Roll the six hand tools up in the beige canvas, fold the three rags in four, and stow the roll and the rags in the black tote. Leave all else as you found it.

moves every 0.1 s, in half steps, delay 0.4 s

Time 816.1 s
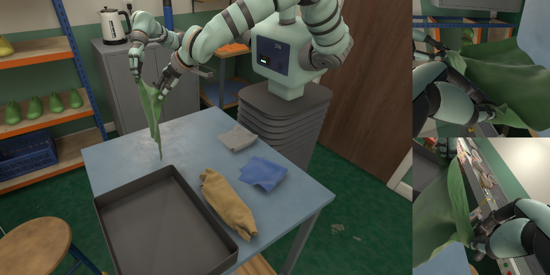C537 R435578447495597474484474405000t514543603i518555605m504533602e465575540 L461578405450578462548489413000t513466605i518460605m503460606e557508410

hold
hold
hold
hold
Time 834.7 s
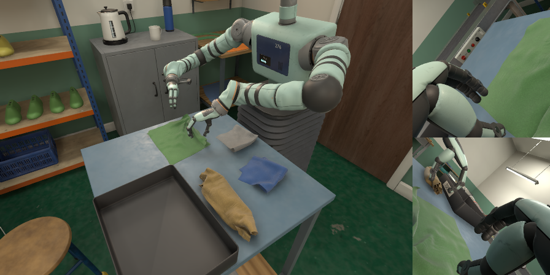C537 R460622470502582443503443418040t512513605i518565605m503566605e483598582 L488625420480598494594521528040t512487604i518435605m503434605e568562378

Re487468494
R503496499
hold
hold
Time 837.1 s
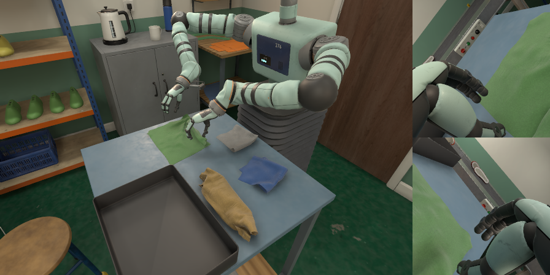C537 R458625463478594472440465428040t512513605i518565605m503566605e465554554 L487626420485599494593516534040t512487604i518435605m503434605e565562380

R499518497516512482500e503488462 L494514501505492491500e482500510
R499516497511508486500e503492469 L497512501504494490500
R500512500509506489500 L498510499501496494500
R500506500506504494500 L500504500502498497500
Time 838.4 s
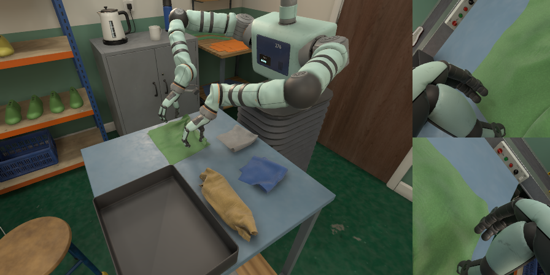C537 R457633462500600500419500441040t512513605i518565605m503566605e465548538 L484633420500600500589500546040t512487604i518435605m503434605e558563384

R501510498 L502510501
R500510500 L503510499
R500508500 L503510499
R500508500 L502510501
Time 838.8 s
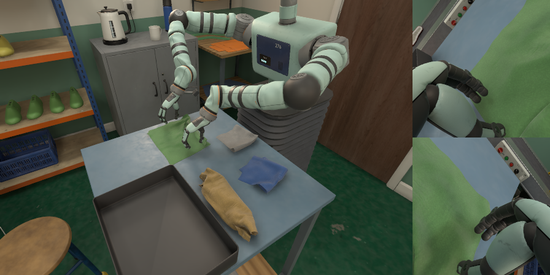C537 R456635462500600500419500441040t512513605i518565605m503566605e465550538 L484635420500600500589500546040t512487604i518435605m503434605e558564384

R500510500 L502508501
R503508499 L502508501
R503504499
R502502501
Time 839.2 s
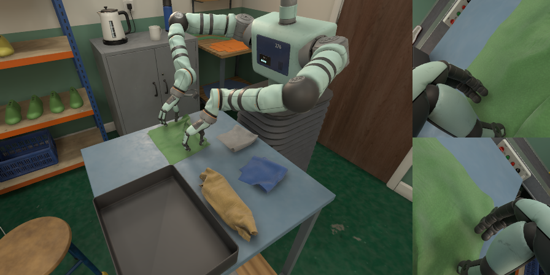C537 R456638461500600500419500441040t512513605i518565605m503566605e465552537 L484638420500600500589500546040t512487604i518435605m503434605e558566384

hold
hold
Rt501505500i500495500m500495500 Lt500494500i500505500m500505500
hold
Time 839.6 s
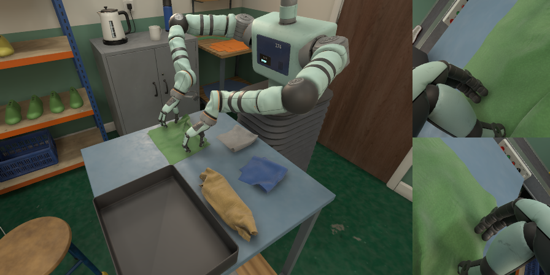C537 R456639461500600500419500441040t512513604i518565605m503565605e465554536 L484639420500600500589500546040t512487604i518435605m503434605e557568385

Rm500495500 Li500505500m500505500
Rt500505500i500496500m500495500 Lt500495500i500505500m500505500
Ri500496500m500496500 Li500505500m500505500
Rt500505500i500496500m500495500 Lt500495500i500505500m500505500
Rt500505500i500496500m500496500 Lt501495500i500505500m500505500
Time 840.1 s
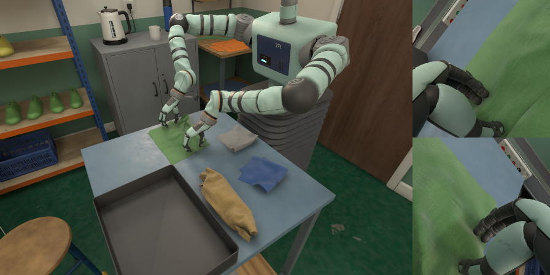C537 R456639461500600500419500441034t512515605i518561605m503561605e465554536 L484639420500600500589500546033t512484604i518439605m503438605e557568385

Rt501506500i500496500m500496500 Lt501495500i500505500m500505500
Rt501506499i500496500m500495500 Lt501494500i500505500m500505500
Rt501507499i500496500 Lt500494500i500506500m500505500
Rt500506500i500496500m500495500 Lt500494500i500506500m500505500
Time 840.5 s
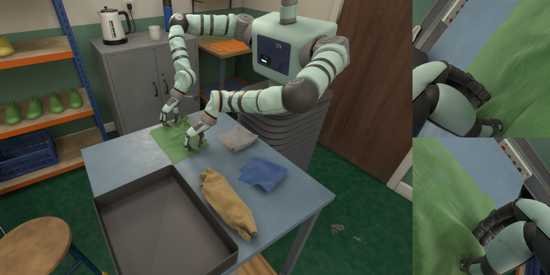C537 R456639461500600500419500441027t512517605i518557605m503556605e465554536 L484639420500600500589500546024t512481605i518444605m503444605e557568385

Ri500496500m500495500 Lt500493500i500506500m500505500
Rt500504500i500495500m500495500 Lt500493500i500506500m500505500
Rt500506500i500495500m500495500 Lt500492499i500507499m500505500
Rt500506500i500495500m500495500 Lt500492499i500507498m500505500
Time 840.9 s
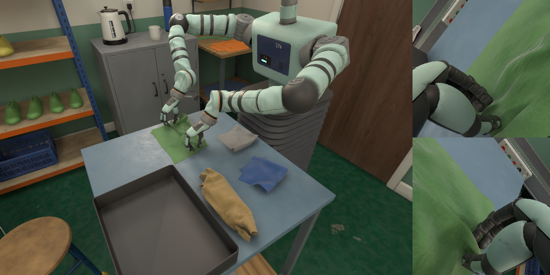C537 R456639461500600500419500441016t513523604i518552605m503551605e465554536 L484639420500600500589500546013t512477605i518451606m503450605e557568385

Rt500507500i500495500m500495500 Lt500496499m500506500
Rt500501499i500494499m500494499 Lm500507499
Ri500494498m500494499 Lt501485495i499508497m501504497
Rt500504499i500498500m500499500 Lt503474490i498513494m501506495
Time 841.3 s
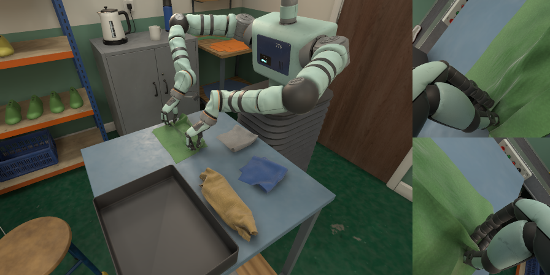C537 R456639461500600500419500441008t513526605i518547606m503546605e465554536 L484639420500600500589500546004t512473606i518456606m503455606e557568385

Rt501515496i499494497m501498498 Lt504467485i497519490m501509494
Rt502525491i498488494m501495496 Lt504469486i497518491
Rt503530487i498483491m501492495
hold
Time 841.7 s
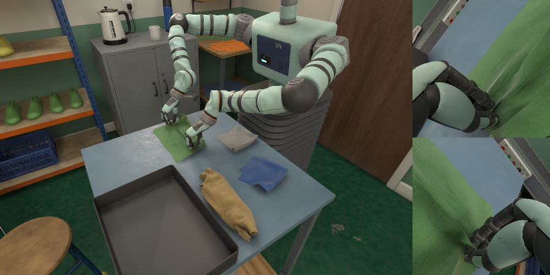C537 R456639461500600500419500441001t513527605i518541605m503540605e465554536 L484639420500600500589500546001t512472605i518459605m503458606e557568385

Lt504469486
hold
Li497519490
hold
Lt504469485
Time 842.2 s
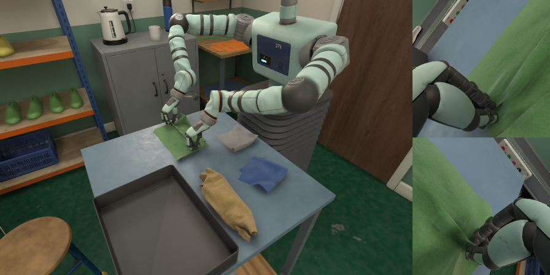C537 R456639461500600500419500441000t512531605i517543605m503542605e465554536 L484639420500600500589500546000t512470605i518459605m501458605e557568385

Lm503511494
hold
hold
hold
hold
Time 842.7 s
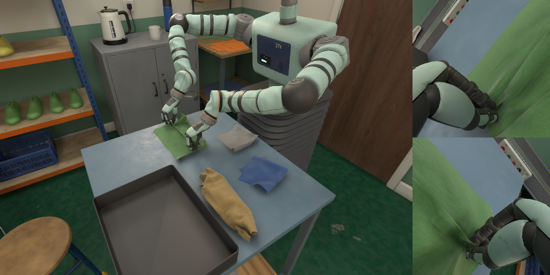C537 R456639461500600500419500441000t512531605i517543605m502542605e465554536 L484639420500600500589500546000t513470605i518459605m501457606e557568385

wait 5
R502500501 L502502501
hold
L503500499
hold
hold
hold
hold
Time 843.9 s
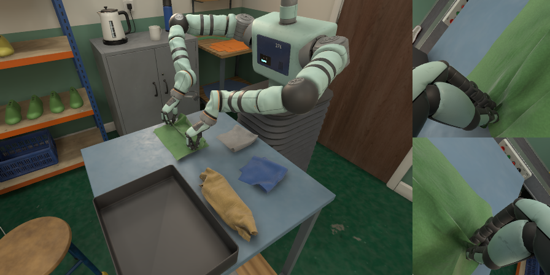C537 R456639461500600500419500441000t512531605i517543605m502542605e465554536 L484639420500600500589500546000t513470605i518459605m505458605e557568385

R499490502 L500492500
R499480502 L500482500
R502472501m502490495 L500472500
R502466501 L501464498
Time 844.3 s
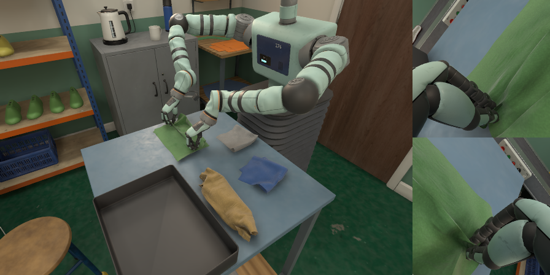C537 R456639461500600500419500441000t512531605i517543605m502542605e465554536 L484639420500600500589500546000t513470605i518459605m505458605e558568385

R497464498 L498464496
R493464496t504528487i499481491 L491464495499500502500
R486462492501500503500e504476493 L485462491
R481460488500500504500e504478493 L480460487499500502500
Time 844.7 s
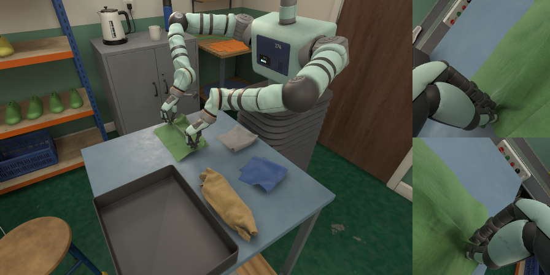C537 R456635461500600500419500441000t512532605i517543605m501542605e465550538 L484635419500600500589500546000t513470605i518459605m505458605e558564384

R480460487498500503500e505478496 L477460484498500503500
R480458487498500503500 L479460485498498503500
R480460487498500503500 L478458486498498503500
R480460487 L478460486498500503500
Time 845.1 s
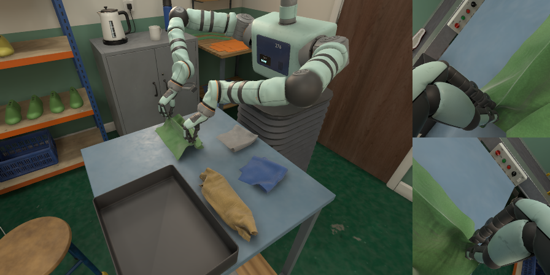C537 R454628460499600500419499441000t512531605i517543606m501541605e466546538 L481628418499600500589501546000t513470605i518459605m505458605e558561384

R480460487498500503500 L476460485498500503500
R480458487 L477460484498500503500
R480458487498500503500 L479460485498500503500
R480460487498500503500 L478458486498500503500e493480507
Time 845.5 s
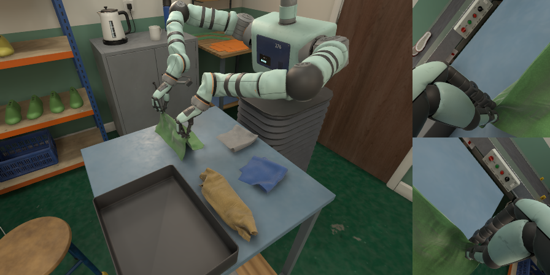C537 R448619456497600498419496441000t512531605i517543606m501541605e467540537 L475619414497600498588504547000t513470605i518459605m505459605e557556384

R481460488498500503500 L480460487498500503500
R483464489498500503500 L481462488498500503500
R486472492 L485472491
R491480495499500502500 L490480494499500502500
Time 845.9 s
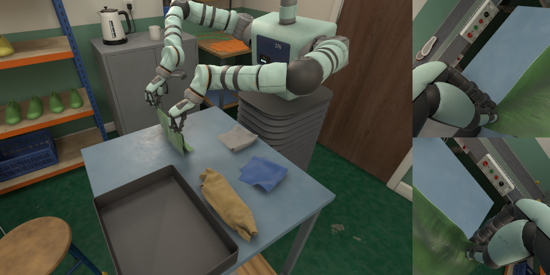C537 R443611454495600497419494441000t512531605i517543606m501541605e468538537 L470612411495600497588506547000t513470605i518460605m505458605e557553385

R497488498 L497488498
hold
Lm499508496
hold
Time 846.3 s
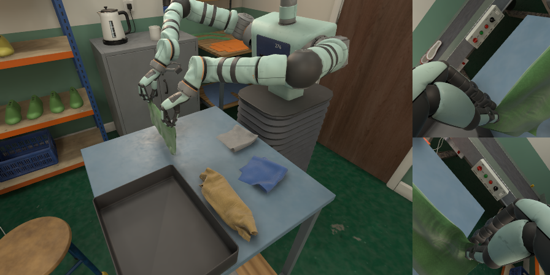C537 R439604451493600496419492441000t512531605i517543606m501541605e469536536 L466604408493600496588508547000t513471606i518460605m505460605e556550386

hold
hold
hold
hold
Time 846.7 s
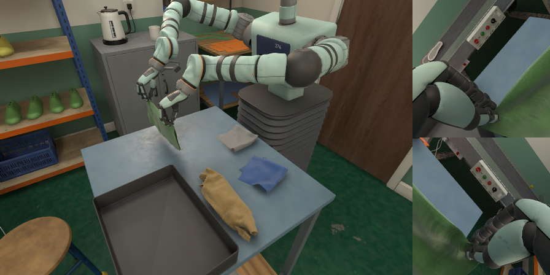C537 R438603450493600496419491441000t512531605i517543606m501541605e469535536 L465603408493600496588508547000t513471606i518460605m505460604e555549387

hold
hold
hold
hold
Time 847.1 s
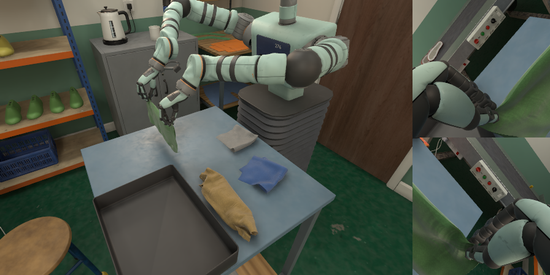C537 R438603450493600496419491441000t512531605i517543606m501541605e469535536 L465603408493600496588508547000t513470605i518460605m507460605e555549387

hold
hold
R503496502
hold
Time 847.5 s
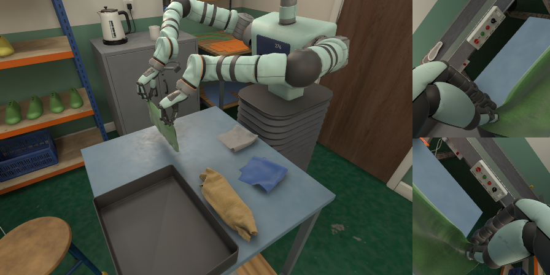C537 R438603451493600496419491441000t512531605i517543606m501541605e469535536 L465603408493600496588508547000t514470605i518460605m507460605e555549387

hold
hold
hold
L502496501
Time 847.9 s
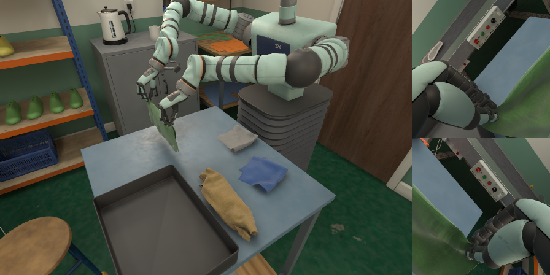C537 R438603450493600496419492441000t512531605i517543606m501541605e469535536 L465603407493600496588509547000t514469605i518460605m507459606e555549387

hold
hold
hold
hold
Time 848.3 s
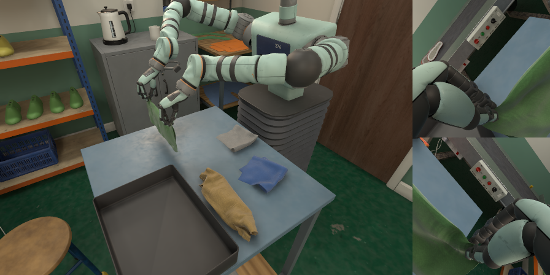C537 R438603451493600496419491441000t512531605i517543606m501541605e469535537 L465603408493600496588509547000t513469605i518460605m507458606e555549387

hold
R502502501498500503500 L502502501498500503500
R500508500496500507500 L500508500496500507500
R500510500496500507500 L500510500496500507500
R501512498496500507500 L500512500496500507500
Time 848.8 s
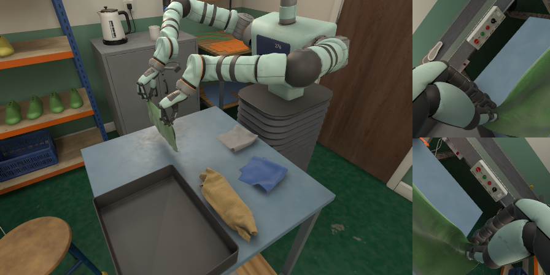C537 R438603451493600496419491441000t512531605i517543606m501541605e469535536 L465603408493600496588508547000t513469605i518460605m507458606e555549387

R500512500495500509500i498481490 L500512500495500509500
R500512500495500509500 L502512501495500509500
R502512501495500509500 L503512502495500509500
R505512503495500509500m503490495e497514498 L504512500495500509500
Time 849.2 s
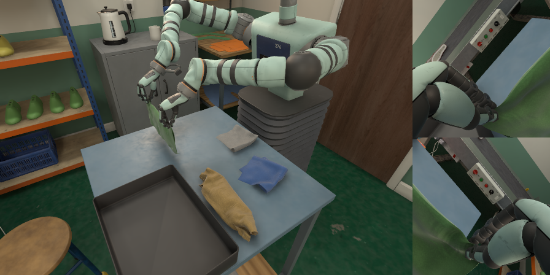C537 R438605450489599493420487442000t512531605i517543606m501541605e468537537 L464605407488599493587513547000t513469605i518460605m507458606e555551386

R505510503495500509500i497482491e498510496 L506512501496500507500
R508510503496500507500 L507512504496500507500
R509512505496500507500 L509510505496500507500
R510510506496500507500t504529486 L510510506496500507500
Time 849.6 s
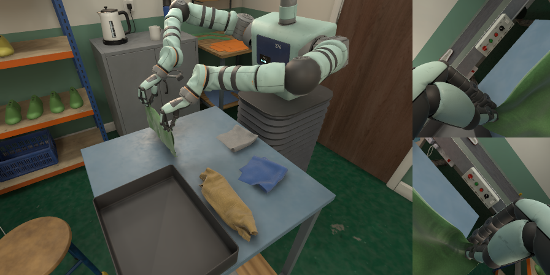C537 R437609450481598489421478443000t513532605i519542605m501541605e467540537 L464609407482598489586522546000t513469605i518461605m507458606e556555385

R514510508496500507500i497481490 L512510507496500507500
R514510508496500507500 L514510508496500507500
R514512508497500505500 L515510507496500507500
R515510509497500505500 L515510507496500507500e503508499
